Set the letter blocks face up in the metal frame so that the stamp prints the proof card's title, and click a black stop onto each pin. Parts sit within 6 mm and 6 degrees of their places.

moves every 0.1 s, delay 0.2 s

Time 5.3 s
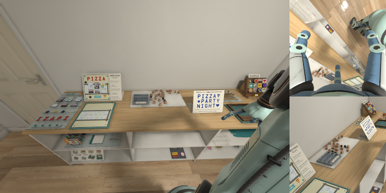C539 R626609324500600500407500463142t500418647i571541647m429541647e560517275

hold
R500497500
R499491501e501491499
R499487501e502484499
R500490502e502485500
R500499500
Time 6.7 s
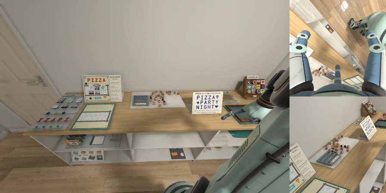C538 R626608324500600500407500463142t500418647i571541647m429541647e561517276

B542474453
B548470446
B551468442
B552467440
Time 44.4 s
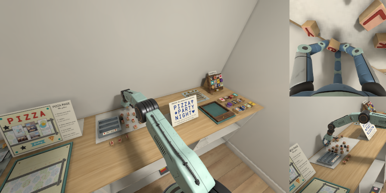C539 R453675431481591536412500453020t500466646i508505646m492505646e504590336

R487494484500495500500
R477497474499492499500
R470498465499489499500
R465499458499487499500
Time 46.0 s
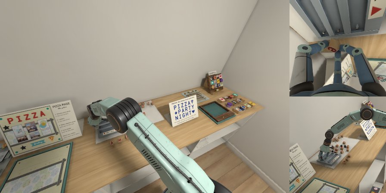C539 R397670367463592515462500407020t500466646i508505646m492505646e480572310

R485506483500495501500
R493510491500497501500
R498515497
R500517500
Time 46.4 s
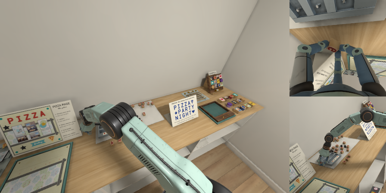C539 R390673359461591512470500405020t500466646i508505646m492505646e477574308

R500517500
R500513500
R500507501
R500504500
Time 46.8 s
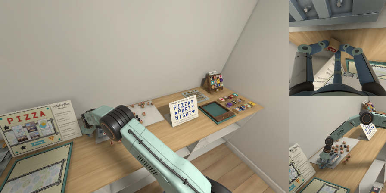C539 R390680359461591512471500404020t500466646i508505646m492505646e476579308

R500502500
hold
hold
R500500500t500491500i504502500m496502500
Rt500485500i507504500m493504500
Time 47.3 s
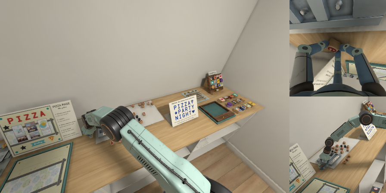C539 R390681359461591512471500404020t500466646i508505646m492505646e476580308

Rt500480499i509505500m491505500
Rt500492500i504502500m496502500
Rt500503500i499499500m501499500
Rt500508501i497498501m504498501
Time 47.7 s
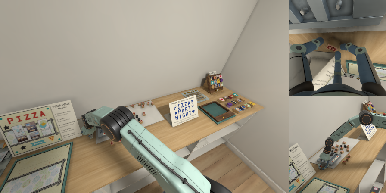C539 R390681359461591512471500404041t500449646i514509646m485509646e476580308

Rt500507501
Rm502499500
Ri499499500
hold
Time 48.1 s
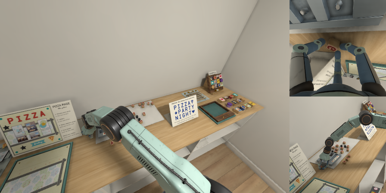C539 R390681359461591512471500404031t500457647i512507647m488507647e476580308

hold
R500493500
R500484500
R500477500
R501475501
R508483507500501500500
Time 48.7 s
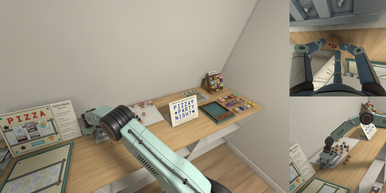C539 R390677359461591512471500404031t500457647i512507647m488507646e477576308

R516491515
R525497525500502500500
R534498534501503500500
R539499539501504500500
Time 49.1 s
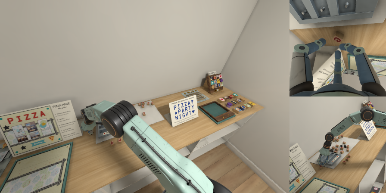C539 R395670363460591513470500405031t500457647i512507647m488507646e481571310

R543500542501504500500
R543500543501504500500
R544501544501504500500
R543501543501504500500
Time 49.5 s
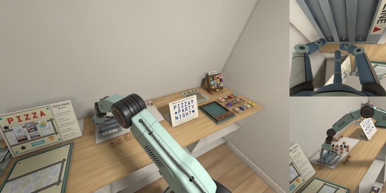C539 R412670380461591516464501407031t500457647i512507647m488507646e490569318

R543500543501504500500
R543500542502504500500
R544500542502504500500
R543500543501504500500
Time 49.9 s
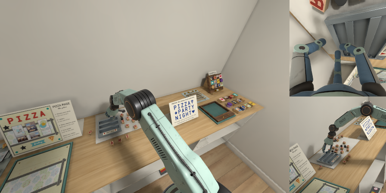C539 R431670399462590519459502409031t500457647i512507647m488507646e500570326

R543500543501504501500
R543501543501504501500
R542500542501503500500
R538501538501503500500
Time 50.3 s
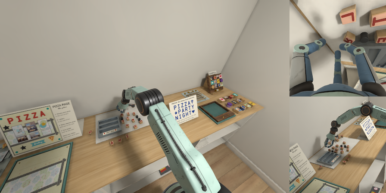C539 R450670417462590523454503411031t500457647i512507647m488507646e510576334

R533502532502503501500
R525503524501503501500
R516503516501502500500
R508502508
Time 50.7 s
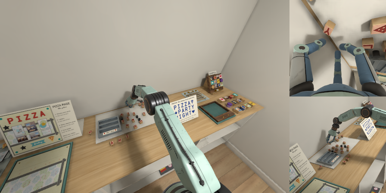C539 R466671433462589526450504414031t500457647i512507647m488507646e517585340

hold
hold
hold
hold
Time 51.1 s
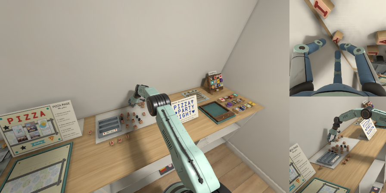C539 R469671436463589527449505414031t500457647i512507647m488507646e518587341

R499501500498500498500
R498504500497500496500
R499511500498501496500
R500516499
R500515500
